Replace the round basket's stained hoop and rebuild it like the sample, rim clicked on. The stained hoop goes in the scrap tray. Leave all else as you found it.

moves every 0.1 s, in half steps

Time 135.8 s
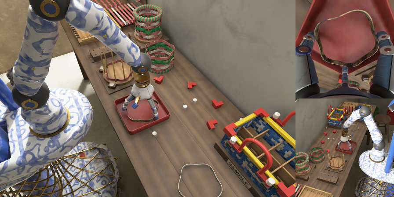C551 R488684388500600503433498574142t500418646i576545643m442534647e435559373

R499422499t500493497i505503495m491506500
R499408499t500486492i512506490m477513493
R499400501t500486491i515507488m475513489
R492400512499508501500t500492494i510504493m483508491
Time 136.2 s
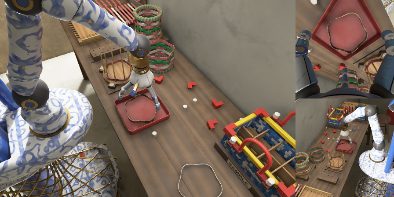C551 R487664388501600503433498574142t500407640i584550636m424545643e423554370

R487404525499518501500i503501499
R480424537500526503500i499499501m498501498
R475450547500532503500i497498502
R473470551500536503500i496497503
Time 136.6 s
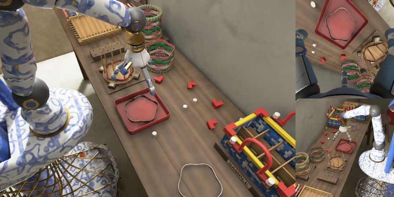C551 R483647396500600502448499585142t500404637i586550635m417548638e413551369

R473484551501536501500i497498503
R475492550501536501500
R473496548500536503500
R475500550499536501500
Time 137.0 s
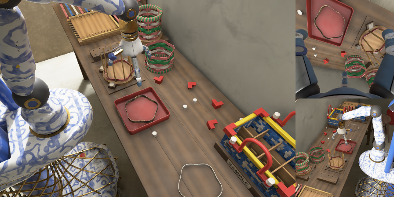C551 R477645407500600501474499597142t500404637i584548638m417548638e411550370

R473500551500536500500
R472500550501534501500
R473500548501534501500
R475500550499536501500
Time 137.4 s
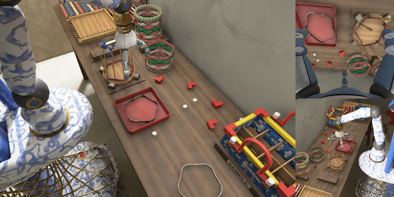C551 R471645418500600500501500600142t500404637i583548638m417548638e411551373

R472500550499536501500
R473500548501536501500
R473498548501536501500
R473500548500536500500
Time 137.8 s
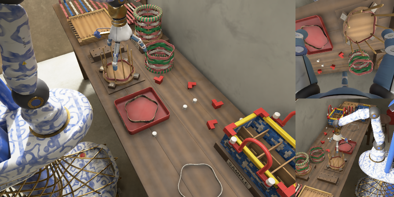C551 R465645429499600500529501596142t500404637i583548638m417548638e411551376

R475500550500536500500
R475498550500534500500
R475500547500532500500
R480500537500526500500
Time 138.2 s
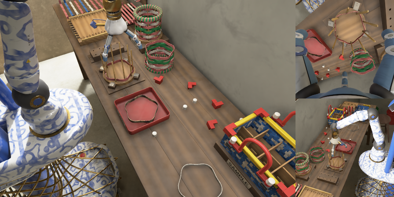C551 R460645439500600499553501585142t500404637i583548638m417548638e412552381

R486500523501518501500
R494500511501510501500
hold
hold
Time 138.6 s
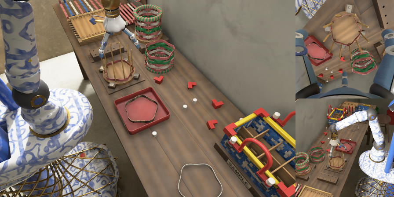C551 R458645443499600499560502580142t500404637i583548638m417548638e413553382

hold
R500500506t500505504i494497505m504498504
R499500514t500511507i489494508m509495507
R499502517t500512507i488494508m510494507
R499502517t500511506i488493505m512493506
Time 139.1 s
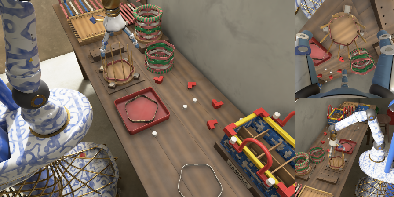C551 R457645445499600499560502580142t500413643i575544644m423544643e414553384

R501500516t500508503i488493502m511494503e499504514
R501500516t500506502m508495502
R499502517t500505500i490494500m509495501
R501502516t500505500i489494500m511494500
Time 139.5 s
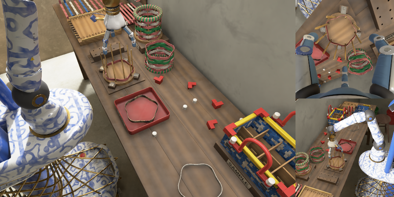C551 R457646449499600499560502580135t500422647i563536646m435538646e414554387

R499502517t500506500i489494500m511494500
R499500517t500510500i489494500m510494500
R499500517t500510500i489494500m511494500
R499502517t500509500i489493500m511493500
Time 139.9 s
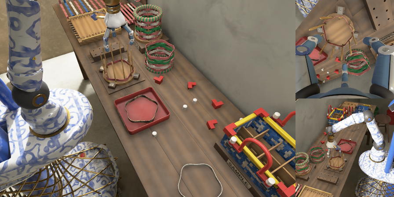C551 R457646453499600499560502580108t500432647i549529646m448531646e416556389

R501502516t500508500i489493500m511494500
R501500516t500509500i489494500m511494500
R499500517t500510500i490494500m511494500
R499502517t500510500i490494500m510494500
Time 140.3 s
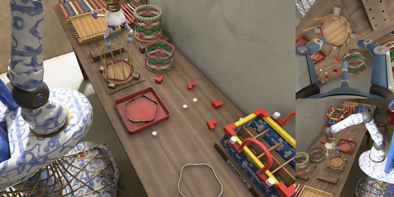C551 R457646456499600499560502580081t500443647i537521646m460523646e417557392

R499502517t500510500i490494500m510494500
R499500517t500510500i490494500m510494500
R499502517t500511500i490494500m510494500
R499502514t500512500i490494500m510494500
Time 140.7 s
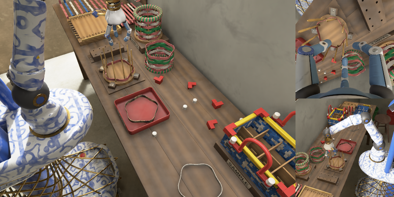C551 R457647460499600499560502580056t500455647i526515647m472517647e418558394

Rt500512500i490494500m510494500
Rt500512500i490494500m510494500
R500500500t500513500i495498500m510494500
Rt500513500i495497500m505497500
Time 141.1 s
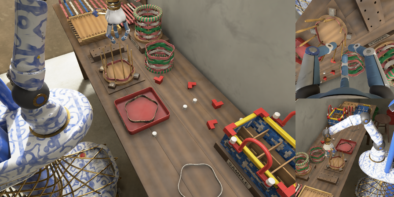C551 R457647461499600499560502580029t500470647i515509647m483510647e418559395

Rt500513500m505497500
Rt500505499i498499499m502499499
Rt500510495i486492492m515491492
Rt500503500i499500500m501499500
